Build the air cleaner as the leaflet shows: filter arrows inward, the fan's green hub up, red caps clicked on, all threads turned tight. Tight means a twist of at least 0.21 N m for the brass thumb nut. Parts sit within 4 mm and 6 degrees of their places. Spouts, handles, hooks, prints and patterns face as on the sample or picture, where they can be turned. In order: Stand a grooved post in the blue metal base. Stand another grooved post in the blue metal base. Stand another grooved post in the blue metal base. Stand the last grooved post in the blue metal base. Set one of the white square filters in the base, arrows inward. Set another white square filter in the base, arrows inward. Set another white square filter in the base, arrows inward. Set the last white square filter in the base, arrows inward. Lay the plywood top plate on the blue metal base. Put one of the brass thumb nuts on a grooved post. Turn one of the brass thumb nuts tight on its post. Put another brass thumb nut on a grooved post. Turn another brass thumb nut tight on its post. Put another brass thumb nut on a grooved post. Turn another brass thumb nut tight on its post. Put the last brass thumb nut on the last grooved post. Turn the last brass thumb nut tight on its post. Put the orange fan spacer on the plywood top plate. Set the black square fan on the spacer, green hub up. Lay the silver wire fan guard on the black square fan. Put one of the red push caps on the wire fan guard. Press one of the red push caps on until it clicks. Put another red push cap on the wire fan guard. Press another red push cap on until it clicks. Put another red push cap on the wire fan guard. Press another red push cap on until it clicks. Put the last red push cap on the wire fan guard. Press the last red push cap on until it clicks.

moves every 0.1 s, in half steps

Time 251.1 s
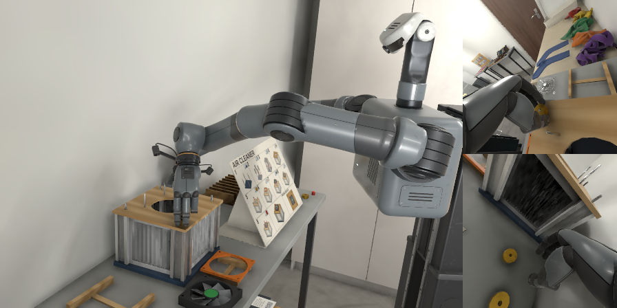C517 R461665597493599511456507410043t517517624i526577625m506577624r487540567e551576619 L475628513501600500497500600022t517473623i525436625m506434625r487460565e533548478

L500498500500606502500r500500497
L502498498500608500500t500489497i500506498m500507498r500500497e509446425
L500498498500608500500r500500497
L500498498500608500500m500506498r500500497e516462416
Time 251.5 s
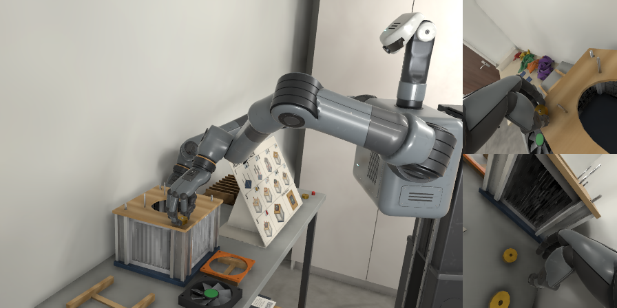C517 R461665597493599511456507410043t517517624i526577625m506577624r487540567e551576620 L475628513500600499571500571021t517473623i525437624m506435625r487460562e534537462

R500498498 L500498496502608500500r500500497
L499498494502608500500e524482411
L499498494500608500500
L497498494500608500500m500505498r500499498e524496431
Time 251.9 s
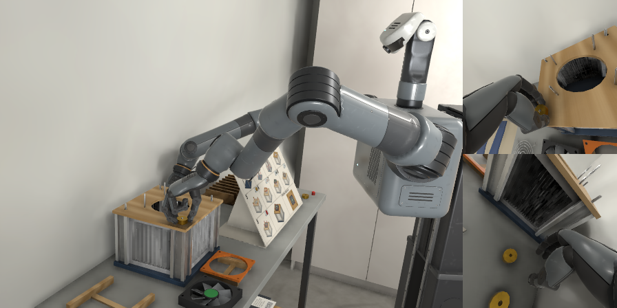C517 R461665597493599511456507410043t517517624i526577625m506577624r487540567e551576620 L475628513501600499600499496021t518473623i525437624m506435625r487460559e539533444

L497498492502608500500
L495498492502584500500
L493498493502540502500r500498499e506484503
Le503490506
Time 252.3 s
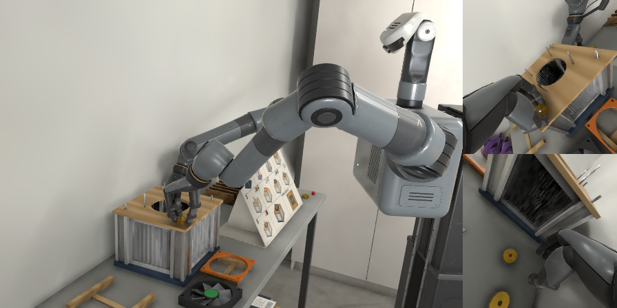C517 R461665597493599511456507410043t517517624i526577625m506577624r487540567e551575619 L475628513500600500580500440021t518473623i525436624m506435625r487459557e542531439

L493498495
hold
Lt499494498i500503499m500503499
R500500500 L493496495500494500500t500501500i500501500m500501500
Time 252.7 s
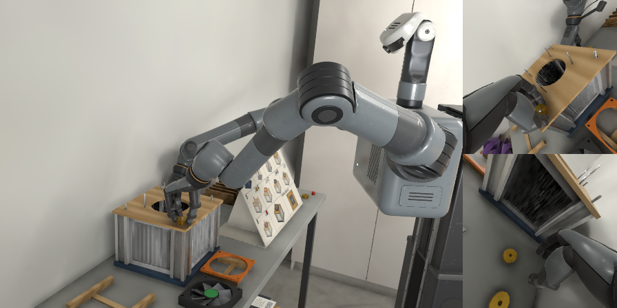C517 R461665597493599511456507410043t517517624i526577625m506577624r487540567e551575619 L475628513500600500580500440021t518473623i525436624m506435625r486457556e542530439

L493496495500470498500i500499500m500499500
L494494497500430498500t500502500i500498500m500498500
L496494496500402500500t500501500i500498500m500497500e484514524
L498496498500392502500t500502500i500498500m500497500
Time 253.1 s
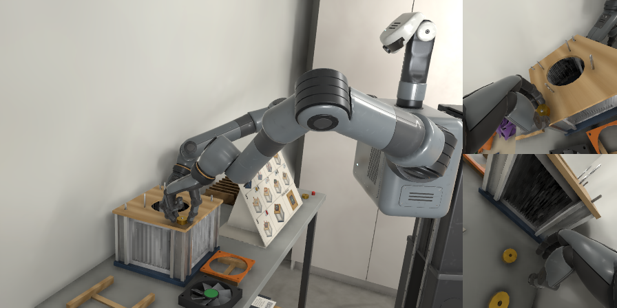C517 R461665597493599511456507410043t517517624i526577625m506577624r487540567e551576619 L475628512501600500598499480026t518476623i525433625m506433625r486457556e540533440

L498496504500390502500t500504500i501495500m500495500r500502504e477502576
L498500504498390500500t499504500r500501505
L498500504498390500500r500501505e479516594
L500502502498388498500t499500500r500501506
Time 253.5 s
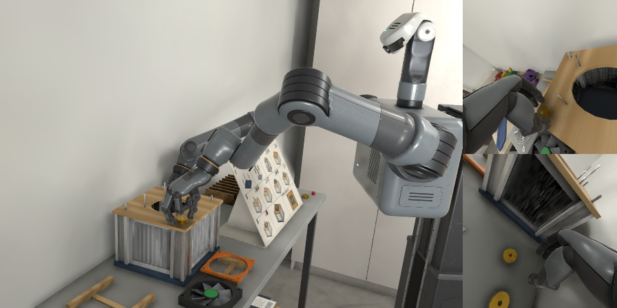C517 R461665597493599511456507410043t517517624i526577625m506577624r487540567e551576619 L474627513500600500581500558035t517480623i526429625m506428625r487459561e535535457

L500502500500388498500r500501505
L502504500500390498500r500501504e490548583
L502506500498390498500
L500506502498390500500r500500501
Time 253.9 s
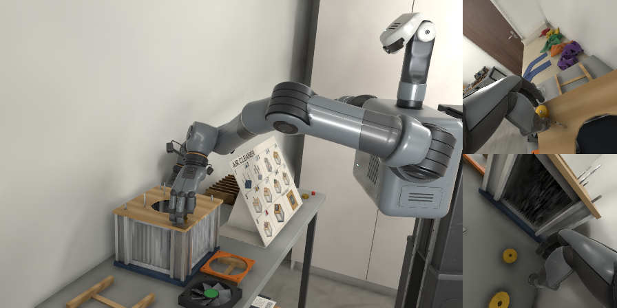C517 R461665597493599511456507410043t517517624i526577625m506577624r487540567e551576620 L475627512500600500511500599035t517479623i526428625m506428625r487460566e533545474

L502504504500416500500
L502502502500460498500
hold
hold
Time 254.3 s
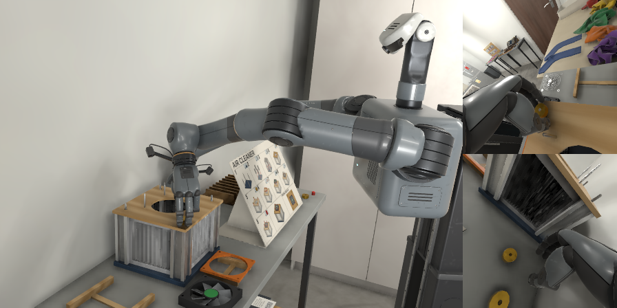C517 R461665597493599511456507410043t517517624i526577625m506577624r487540567e551576620 L475628513501600500473501596035t517479623i526428625m506428625r487460566e533553482

hold
hold
Lt500497500i500503500m500503500
L498500500500502502500t500495500i500505500m500506500
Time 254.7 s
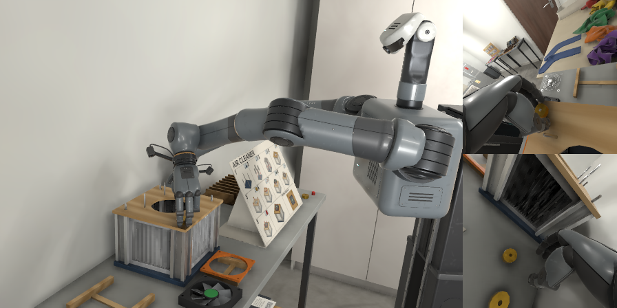C517 R461665597493599511456507410043t517517624i526577625m506577624r487540567e551576620 L475628513501600500473501596034t517478623i526429625m506428625r487460566e533553482

hold
L502498498500502500500t500496500i500505500m500506500
Lt500496500i500505500m500500499
L500500502500502500500i500505500
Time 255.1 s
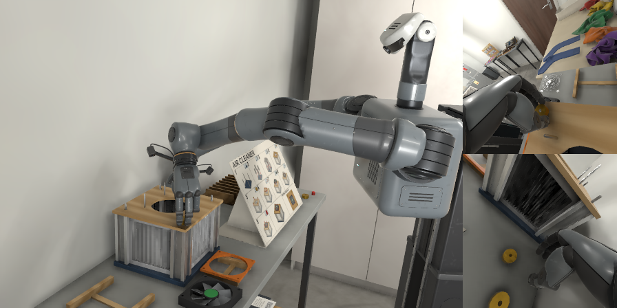C517 R461665597493599511456507410043t517517624i526577625m506577624r487540567e551576620 L475628513500600500475500597024t517474624i525435625m506433625r487460566e533553481

L500500502500502500500t500501500i500501500m500502499
L500500500500508500500t501489497i500506498m500509498r500500499
L500500500500540500500t502479493i499511496m500514496r500500497e500470476
L500500500500576500500t502477492i499512496
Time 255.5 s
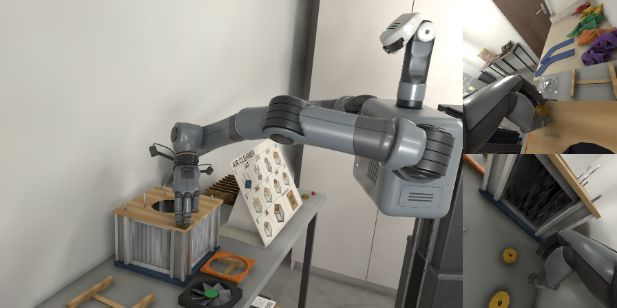C517 R461665597493599511456507410043t517517624i526577625m506577624r487540567e551576619 L475628513500600500488501599020t517472623i525436624m506434625r487460565e533550479

L500500500500594500500t502477492i499512496m500513495r500500497
L502498500500598500500t502474491i499513496m500514495r500500497e506444435
L502498498502600500500t503471489i499514495m500516493
L500500498502600500500t503470488i499515495r500500497e513456424
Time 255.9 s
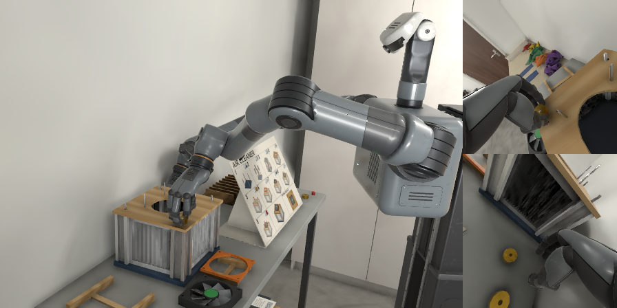C517 R461665597493599511456507410043t517517624i526577625m506577624r487540567e551576619 L475628513500600499549500587019t517472623i525437624m506435625r487460562e533539465

L500498496500600500500r500500497
L499498494500600500500
R500500498 L499500494500600500500r500499497e520486418
L497498494502592500500
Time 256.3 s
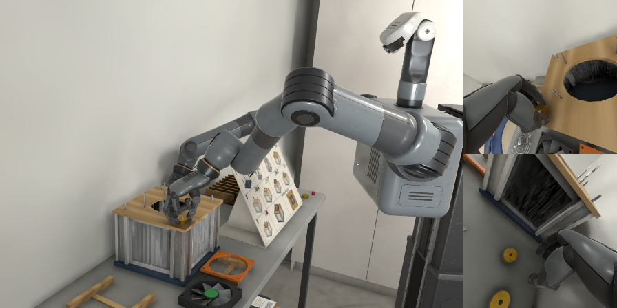C517 R461665597493599511456507410043t517517624i526577625m506577624r487540567e551576619 L475628513501600499596499529019t518472623i525437624m506436624r487460559e537534449

L497498492502556500500
L497498492500520502500r500499499
hold
L495498494
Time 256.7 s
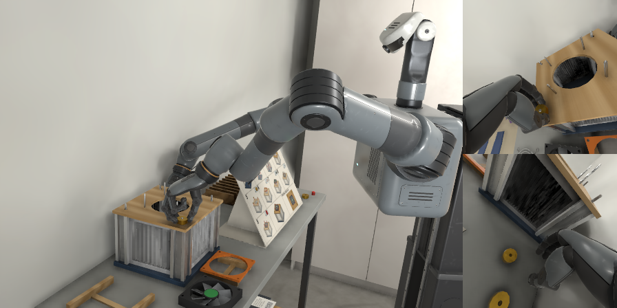C517 R461665597493599511456507410043t517517624i526577625m506577624r487540567e551575619 L475628513500600499600500493019t519471623i525437625m506436624r487458557e539534442

L495498494502500500500t500470488i499515494r500499500
L495498494502520500500e507496487
L495498494500542500500
R500498500 L495498494500552500500
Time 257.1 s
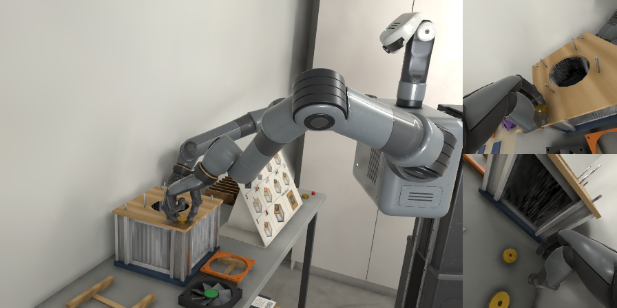C517 R461665597493599511456507410043t517517624i526577625m506577624r487540567e551576619 L475628513500600500597500477019t519471623i525437624m506435624r486457557e540533440

L493498495500550500500
L493498495500530500500
L493498495500510500500
Lt499470488m500515494
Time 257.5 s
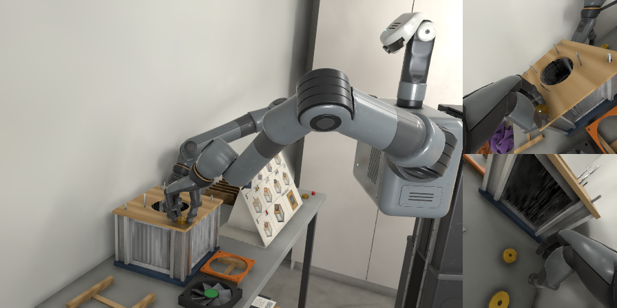C517 R461665597493599511456507410043t517517624i526577625m506577624r487540567e551576619 L475628513501600499589499453019t519471623i525437624m506436624r486457557e541533438

hold
L493498495500500502500
L493498495500516500500e502490504
L491498495500528500500
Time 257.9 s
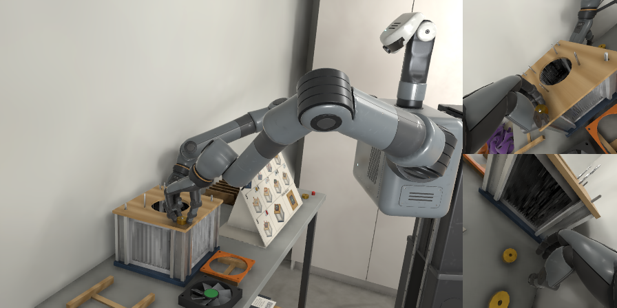C517 R461665597493599511456507410043t517517624i526577625m506577624r487540567e551576619 L476628513501600499586499449019t518471623i525437624m506435625r486457557e541532438

L491498495500520500500
hold
L491498495502500500500
hold
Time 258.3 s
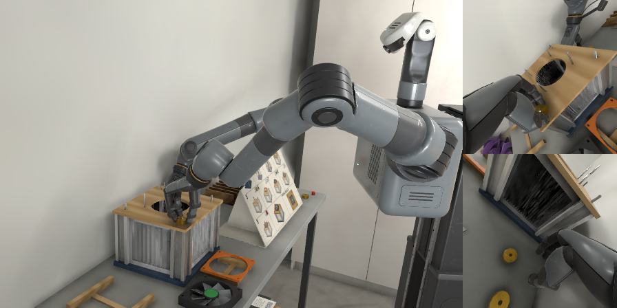C517 R461665597493599511456507410043t517517624i526577625m506577624r487540567e551576619 L476628513501600500580499441019t518471623i525437624m506436625r486457557e542531438

hold
L494498497t498477491i499512496m500511495
R500500500 L496500498t499492498i500504499m500504499
Lt500501500i500499500m500499500
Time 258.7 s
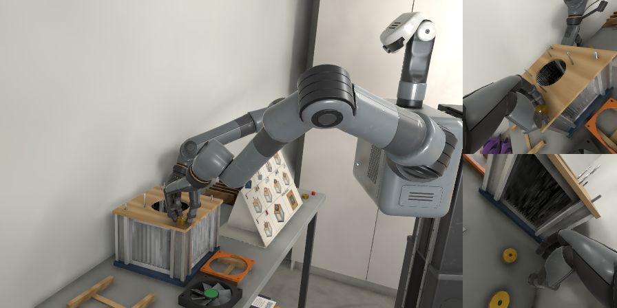C517 R461665597493599511456507410043t517517624i526577625m506577624r487540567e551576619 L475628513500600500581500441020t518472623i525436624m506435625r486457557e542532438

L496498498500500500500t500501500i500498500
L498496498t500501500i500498500m500498500
L498492500t499501500i500498500m500498500
L500486500t499505500i501495500m500494500r500501501
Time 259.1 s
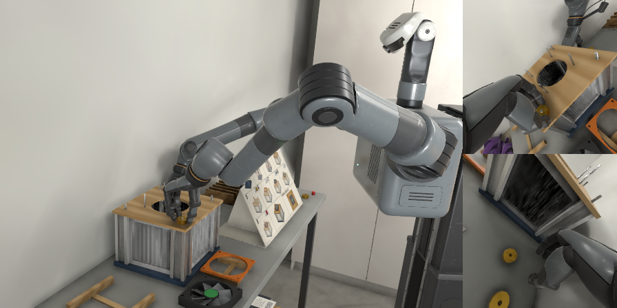C517 R461665597493599511456507410043t517517624i526577625m506577624r487540567e551576619 L475627513500600500580500441026t519475624i525434624m506433625r486457557e542531438

L500482500t498506500i501494500m500494500r500501505
L500480500t498504500r500503507e506488499
L500480502r500502507e506492495
L500488500r500501505e504496498
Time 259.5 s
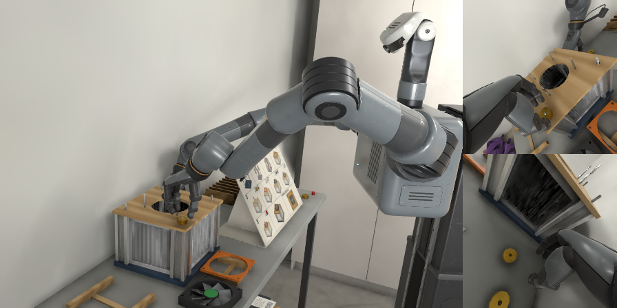C517 R461665597493599511456507410043t517517624i526577625m506577624r487540567e551575619 L475623513500600500580500441036t517480624i526428624m506427625r487460564e543528438

Lt500499500r500500503e502498500
hold
Lr500500501
L502500500500494500500
L502498500500462498500
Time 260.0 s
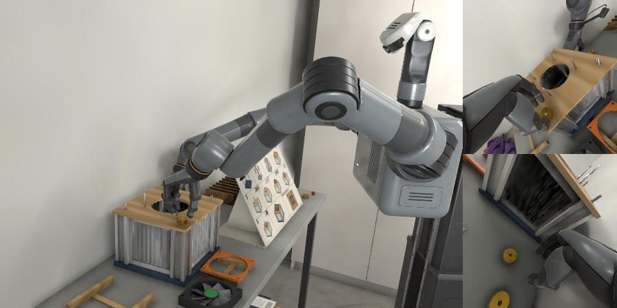C517 R461665597493599511456507410043t517517624i526577625m506577624r487540567e551576619 L475623513500600500581500441035t517479624i526428624m506427625r487460566e543528438

L500498500500426498500
L498498502500410500500e484508528
L498498502498408502500
L498498504498408500500e480496568
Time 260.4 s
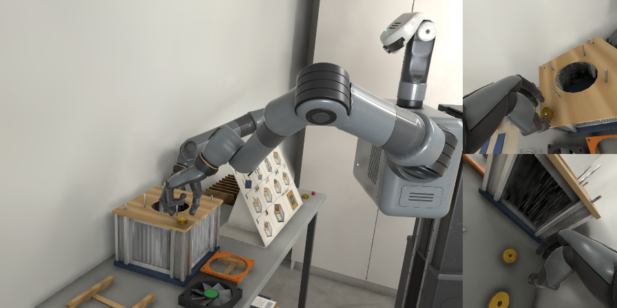C517 R461665597493599511456507410043t517517624i526577625m506577624r487540567e551576619 L475622513501600501600499499035t517479624i526428624m506427625r487460566e540531443

L498500502500406500500
L498500502498406500500
L500502500498408498500e482516582
L500502500498408498500
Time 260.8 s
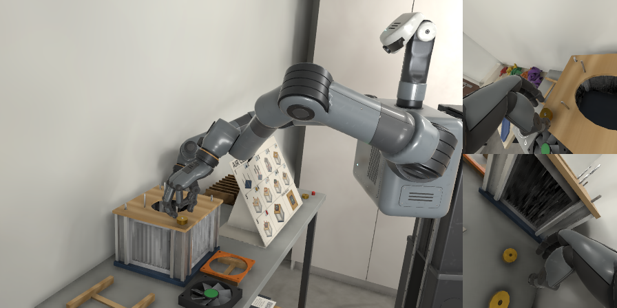C517 R461665597493599511456507410043t517517624i526577625m506577624r487540567e551576619 L474622513501600501582499557035t517479624i526428624m506427625r487460566e536533458

L500500500498414500500
L502500502498446500500
hold
hold
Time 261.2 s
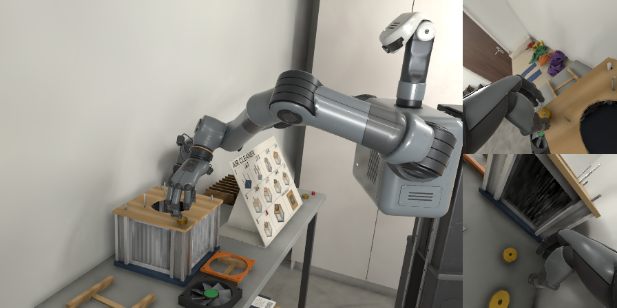C517 R461665597493599511456507410043t517517624i526577625m506577624r487540567e551576619 L474622513500600500544500590035t517479624i526428624m506427625r487460566e534537468

hold
hold
L500512500500500500500
L500522500
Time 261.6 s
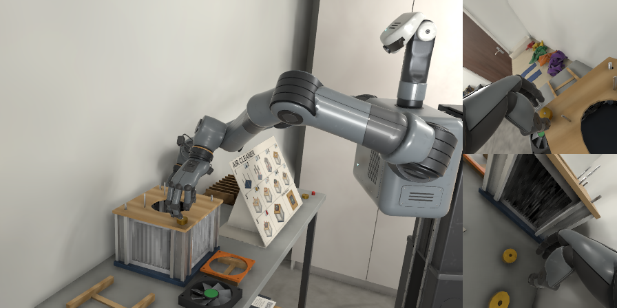C517 R461665597493599511456507410043t517517624i526577625m506577624r487540567e551576619 L475623513500600500545500589035t517479624i526428624m506427625r487460566e534538468

L500526500e497510510
L500522500
L500512500
hold
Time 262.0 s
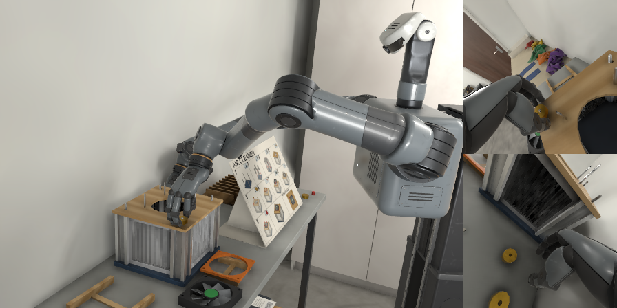C517 R461665597493599511456507410043t517517624i526577625m506577624r487540567e551576619 L474628513500600500545500589035t517479624i526428624m506427625r487460566e534540469

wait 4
L502500500
hold
hold
hold
Lt500495500i500504500m500506500
L500500498500502500500
Li500504500
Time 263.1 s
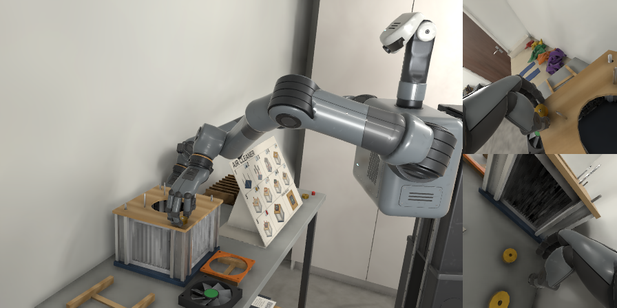C517 R461665597493599511456507410043t517517624i526577625m506577624r487540567e551576619 L475628513500600500545500589028t517476624i526431624m506431625r487460566e533540469

Lt500496500i500504500m500506500
L502500500500502500500t500496500i500504500m500506500
Lt500501500i500504500m500501499
L500500500500502500500i500504500m500500499
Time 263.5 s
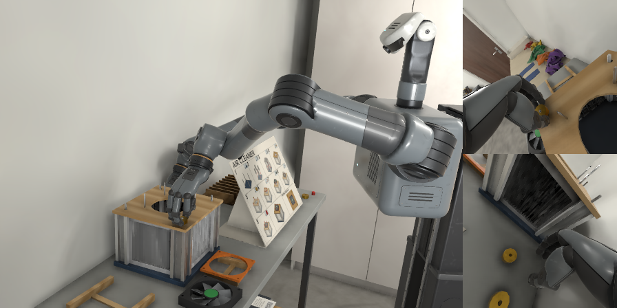C517 R461665597493599511456507410043t517517624i526577625m506577624r487540567e551576619 L475628513500600500546500589023t517474624i525435624m506434626r487460566e534539469

Li500504500
L502500502500502500500t500498500i500499500m500501500
L502500502500506500500t501486497i500504499m500507498r500500499
L502500502500528500500t502479494i499508497m500510496r500500497
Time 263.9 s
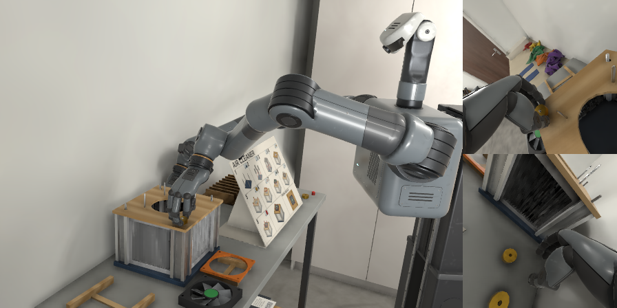C517 R461665597493599511456507410043t517517624i526577625m506577624r487540567e551576619 L475628513500600500548500588022t517473624i525436625m506434625r487460566e534539468

L502498500500552500500t501483495
L502498500500568500500t501482494i499510497m500511496r500500497e510472451
L502498500500568500500t499479493i499512496m500511496r500500497
L502498500500542500500t498476491i499514495m500512495
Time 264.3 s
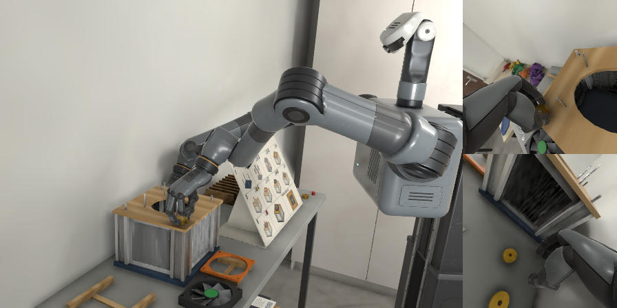C517 R461665597493599511456507410043t517517624i526577625m506577624r487540567e551575619 L475628513500600499581500558019t521471623i525436625m506436624r487460562e535535459

L500498500502516500500t497473490i499516495m500513495r500500497
Lt497470488i499517494m500514494r500500497
hold
Lr500499498
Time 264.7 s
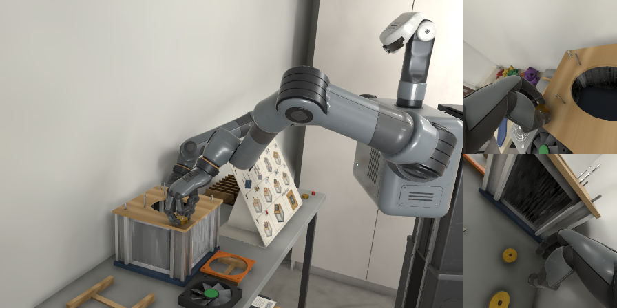C517 R461665597493599511456507410043t517517624i526577625m506577624r487540567e551576619 L475628513501600500585500552018t521471623i525436624m506436624r487460559e535534457

Lt497470488r500499498
hold
L500496500
Lt496470488r500499499
hold
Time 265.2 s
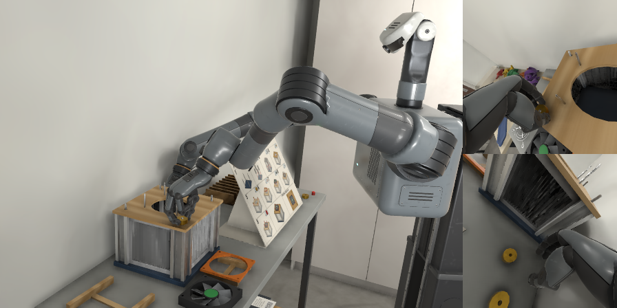C517 R461665597493599511456507410043t517517624i526577625m506577624r487540567e551575619 L475628513501600500585499553019t520471623i525436624m506436624r487458557e535534457

hold
L502498500500524500500
L502498500500544500500
L502498500500534500500e508490477
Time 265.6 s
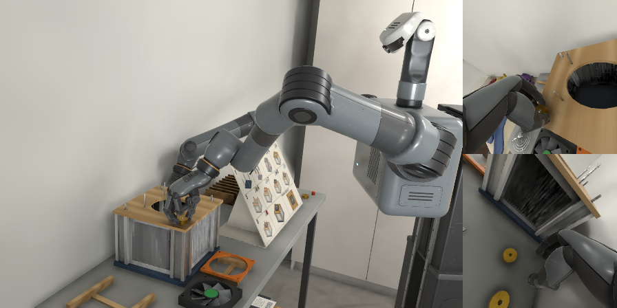C517 R461665597493599511456507410043t517517624i526577625m506577624r487540567e551575619 L475628513501600500593499536019t520471623i525436624m506436624r487458556e536534453

hold
Lt496470487r500499500
hold
L502496498500506500500
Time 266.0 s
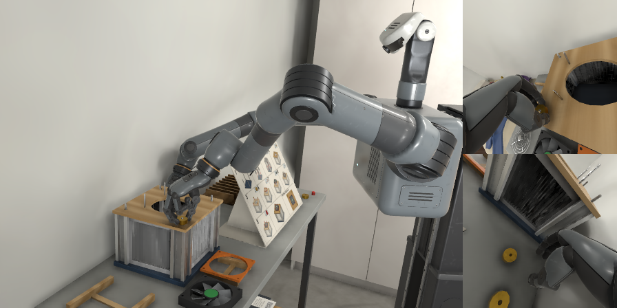C517 R461665597493599511456507410043t517517624i526577625m506577624r487540567e551576619 L475628513501600500594499534019t520471623i525436624m506436624r486457556e537533453

L500496498500520500500
L500498498500532502500t495471488m500515493
L502496498500526502500
hold
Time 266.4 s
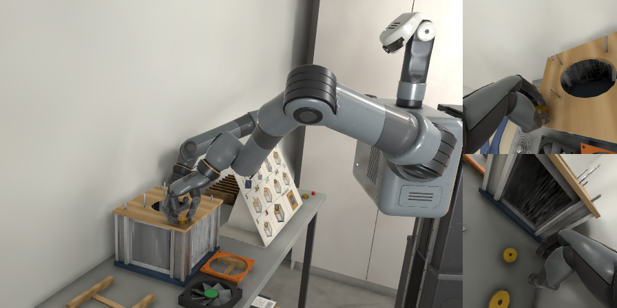C517 R461665597493599511456507410043t517517624i526577625m506577624r487540567e551576619 L475628514500600500598500519018t520471623i525438624m506435625r486457556e537533449

hold
R502498498 L501498494500524500500t494470488i499514495
R502498496 L501498494500544500500
L501496494500534500500e510494475
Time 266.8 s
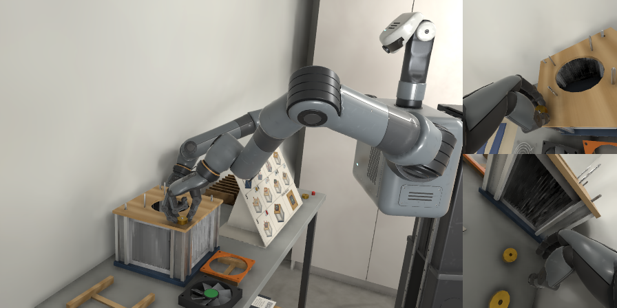C517 R461665597493599511456507410043t517517624i526577625m506577624r487540567e551576620 L475628514500600499600500504018t520471623i525439624m506435625r486457556e538533446

hold
L499498494
Lt493471487i499513495
Lt494478492i499510497m500513495
Lt497492498i500503499m500505499
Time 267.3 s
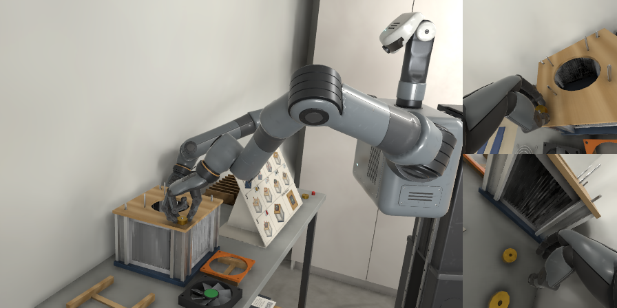C517 R461665597493599511456507410043t517517624i526577625m506577624r487540567e551576619 L475628514500600499600500499018t520471623i525438624m506435625r486457556e539532445

Lt500501500i500499500m500499500
Lt500501500i500499500
R502500502 L500498496t499502500i500499500m500498500
Lt498502500i500498500m500498500
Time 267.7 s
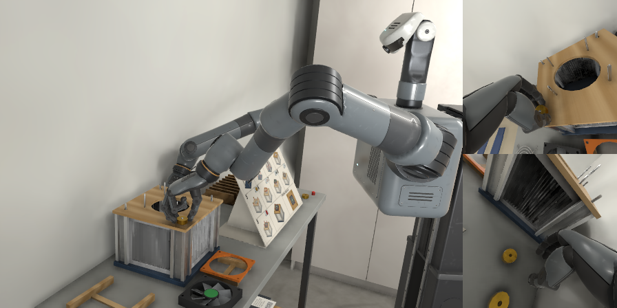C517 R461665597493599511456507410043t517517624i526577625m506577624r487540567e551576619 L475628513500600499600500498023t521473624i525436624m506433625r486457556e539532445

R500498500 Lt498505500i501494500m500495500r500501502
Lt496511500i501487500m500490500r500501505
Lt496512500i501487500r500501505
Lt497507500i501492500m500495499r500501505
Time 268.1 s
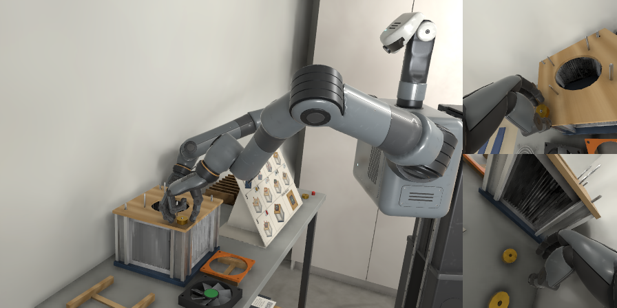C517 R461665597493599511456507410043t517517624i526577625m506577624r487540567e551576619 L475628513500600500600500498042t518483624i526425625m506424625r487458560e539532445

Lt499501500i500498500r500501505
Lr500501504
Lr500501503
L502500500
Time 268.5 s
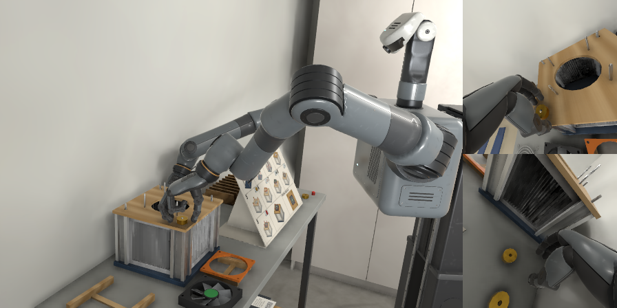C517 R461665597493599511456507410043t517517624i526577625m506577624r487540567e551576619 L475628513500600499600500498045t517484624i526423625m506423624r487460566e539532445

Lr500500501
Lr500500501
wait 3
L500500500
hold
hold
R506482499 L500484500
R512462499 L502466500
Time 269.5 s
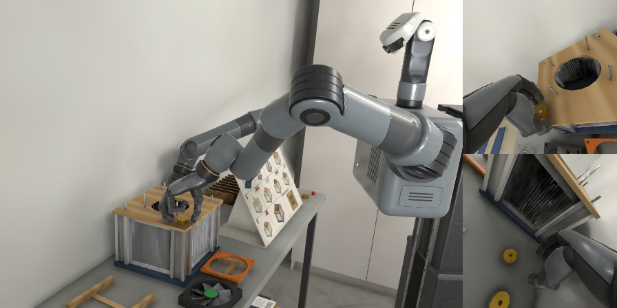C517 R461664597493599511456507410043t517517624i526577625m506577624r487540567e552575620 L475627513500600500600500498045t517484624i526423625m506423624r487460567e539532444

R520440500 L502448500
R528426499e529444533 L502440500e520466494
R530414499e533438533 L502446500e518468496
R530410499e537442531 L502462500e514478497
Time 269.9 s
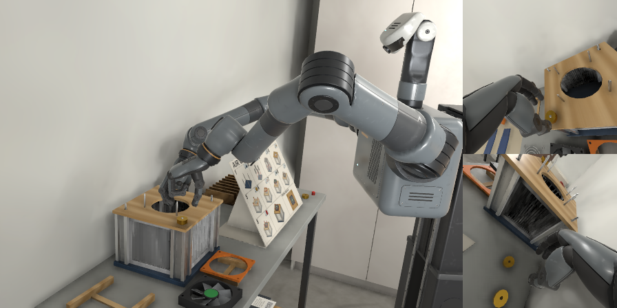C517 R466651597493599511456507410043t517517624i526577625m506577624r487540567e558563628 L475616513500600500600500498045t517484624i526423625m506423624r487460567e543525443

R530408499e541446528 L500482500
R530410497e540452524 L498494500
R528416499e540458520
R526426500e532468515
